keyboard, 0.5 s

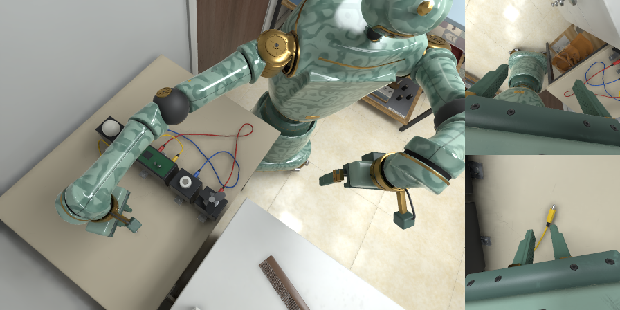R -214 718 96, 8 100 -1, -24 1 -97, 27. L 331 533 156, -2 99 14, -100 -2 3, 110. Base. Camera 775, 10 92 37, 99 -11 0

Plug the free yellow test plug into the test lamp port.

R> d2 f8 s5 k3 e12 l1
